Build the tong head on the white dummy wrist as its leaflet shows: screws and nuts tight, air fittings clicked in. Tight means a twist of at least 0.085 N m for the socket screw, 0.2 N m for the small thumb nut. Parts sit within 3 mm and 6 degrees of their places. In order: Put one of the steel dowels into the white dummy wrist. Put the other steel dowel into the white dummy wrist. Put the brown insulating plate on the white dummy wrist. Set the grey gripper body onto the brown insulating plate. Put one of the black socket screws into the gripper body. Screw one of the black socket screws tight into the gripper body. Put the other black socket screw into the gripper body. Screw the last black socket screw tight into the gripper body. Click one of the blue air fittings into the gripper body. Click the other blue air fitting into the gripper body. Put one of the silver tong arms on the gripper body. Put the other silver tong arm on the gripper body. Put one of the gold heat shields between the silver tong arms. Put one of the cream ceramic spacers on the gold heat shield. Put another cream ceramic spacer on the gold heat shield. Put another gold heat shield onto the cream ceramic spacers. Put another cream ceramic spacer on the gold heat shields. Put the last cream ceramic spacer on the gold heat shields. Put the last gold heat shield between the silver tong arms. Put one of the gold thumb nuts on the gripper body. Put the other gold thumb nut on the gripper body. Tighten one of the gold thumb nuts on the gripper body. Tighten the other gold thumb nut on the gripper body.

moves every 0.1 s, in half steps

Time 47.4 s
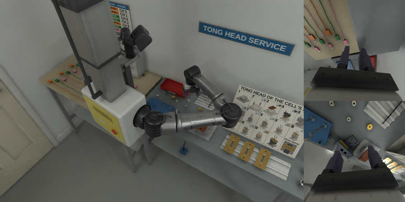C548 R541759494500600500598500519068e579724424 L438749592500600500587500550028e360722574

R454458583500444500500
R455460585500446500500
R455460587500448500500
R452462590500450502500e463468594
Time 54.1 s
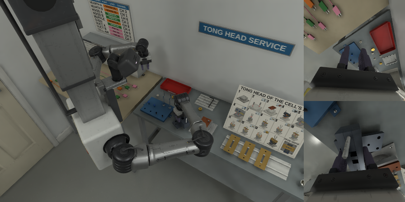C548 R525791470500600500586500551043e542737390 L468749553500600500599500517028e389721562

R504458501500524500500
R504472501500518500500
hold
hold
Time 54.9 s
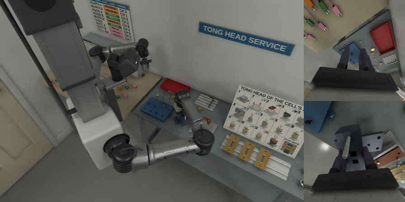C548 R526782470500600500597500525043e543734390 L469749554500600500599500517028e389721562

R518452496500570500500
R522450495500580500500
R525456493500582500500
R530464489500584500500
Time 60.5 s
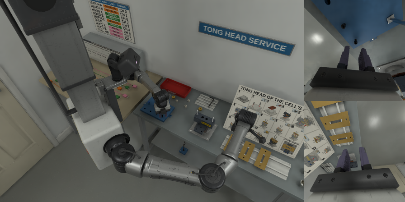C548 R593757405500600500443500418027e543722341 L495791478500600500598500518028e446746543

R500500500
hold
hold
L500508502
L500516502
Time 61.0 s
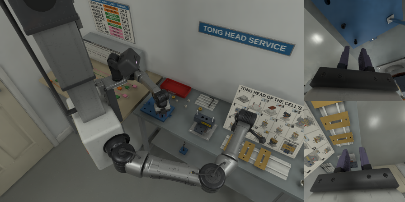C548 R593757405500600500443500418027e543722341 L495791478500600500598500518028e446746543

L500530502
L500536500
L500526500
hold
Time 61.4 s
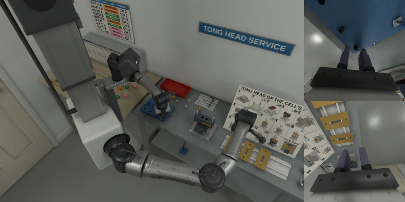C548 R593757405500600500443500418027e543722341 L495797478499600500598501518028e445749543

hold
L500500500500500498472
L500500500
hold
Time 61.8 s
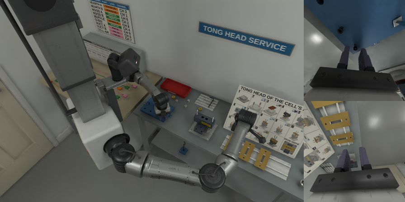C548 R593757405500600500443500418027e543722341 L495797478500600500598500518028e445749543

hold
hold
hold
hold
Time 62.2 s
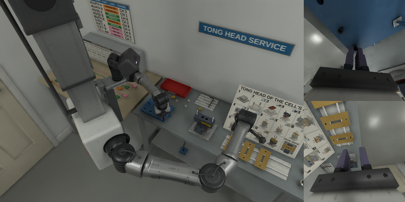C548 R593757405500600500443500418027e543722341 L495797478500600500598500518009e445749543

hold
L500496500
L500480500
L500462500
L503456495
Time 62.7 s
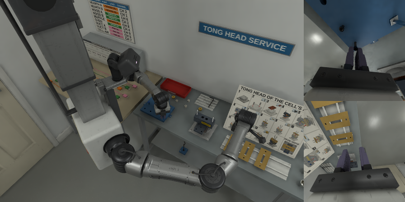C548 R593757405500600500443500418027e543722341 L495793478501600500598499518009e445747543

L505462493
L505478493
hold
hold
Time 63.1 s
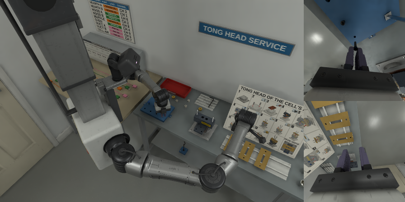C548 R593756405500600500443500418027e543722341 L496788477500600500598500518009e447745543

hold
L509490484
L522478467
L542468446500498500500
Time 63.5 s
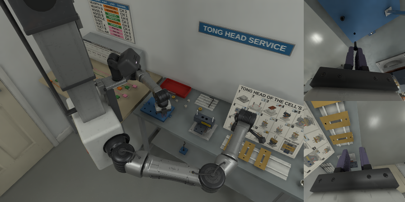C548 R592757405500600500443500418027e543722341 L497787475500600500598500518009e450744541

L557468433
L568470428500496500500
L575474431500496500500
L582476435500496500500
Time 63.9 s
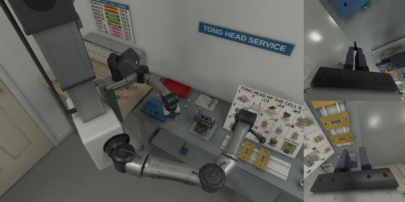C548 R593757405500600500443500418027e543722341 L509781462500600500598500520009e465741528

L588480442500496500500
L593482449500496498500
L597486457500496498500
L599490465500496498500
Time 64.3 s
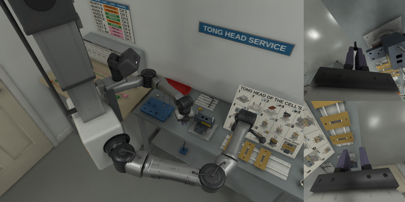C548 R593757405500600500443500418027e543722341 L530776450499600500597501523009e477737512

L603494474502496498500
L599502483
L590508491500498498500
L565518498500498498500
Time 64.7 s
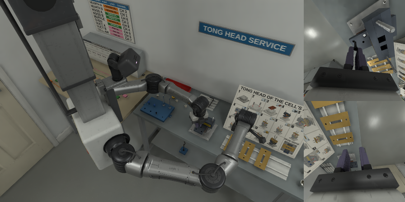C548 R593756405500600500443500418027e543722341 L549776445499600500597501525009e485734495

L539522502
L517518504
hold
hold
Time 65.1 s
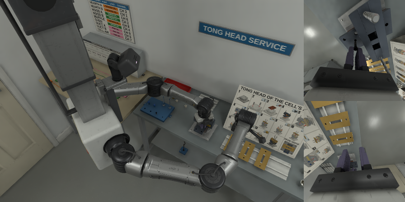C548 R593757405500600500443500418027e543722341 L554779445500600500597500526009e486734490

hold
L500500500
hold
L500506500
L502512500
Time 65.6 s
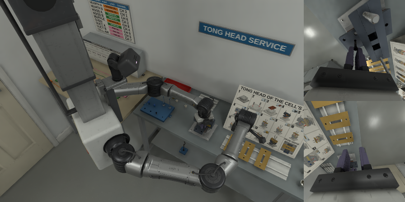C548 R593757405500600500443500418027e543722341 L555780445500600500597500526009e486734490

L502520498
L500522498
L500522498
L500522500
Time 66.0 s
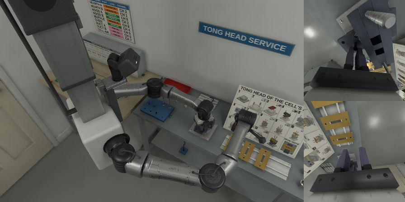C548 R593757405500600500443500418027e543722341 L555784445500600500597500526009e486736489

L500520500
L500516500
L500510500
L498506500500508500500
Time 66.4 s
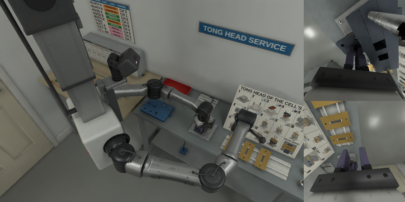C548 R593757405500600500443500418027e543722341 L554787445500600500597500526009e485738488

L494502499500548500500
L487502499500592500515
L484502501500618500507
L485502505500616500500
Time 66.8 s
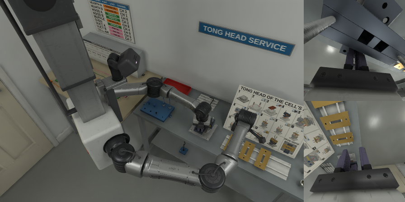C548 R593757405500600500443500418027e543722341 L552787445500600500593500463009e485737491

L491502504500574500500
L496500501500530500500
hold
hold
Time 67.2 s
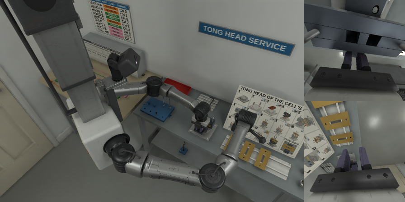C548 R593757405500600500443500418027e543722341 L551788446500600500582500443016e484737493

hold
hold
L503502495500500500496
L507502494
L513502505
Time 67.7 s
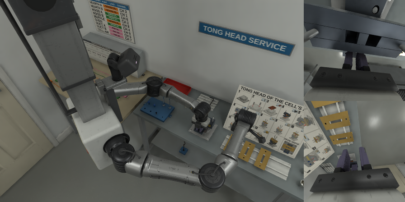C548 R592757405500600500443500418027e543722341 L551788446500600500582500443012e485737492

L520500518
L513498522
L499498515
L487498495500500500500
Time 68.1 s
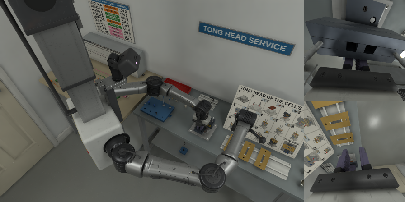C548 R593756405500600500443500418027e543722341 L553788449501600500582500443012e484736494

L479502478
L488502474
L503502485
L517502504
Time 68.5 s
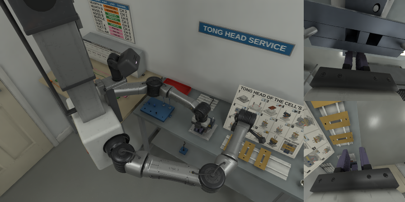C548 R592757405500600500443500418027e543722341 L551788445499600500582501443013e485737492

L523500522
L515498523
L499498515
L485498495
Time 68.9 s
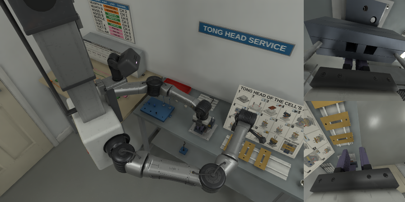C548 R593756405500600500443500418027e543722341 L553788449500600500582500443012e485736493

L479500480
L489502476
L503502485
L517500504
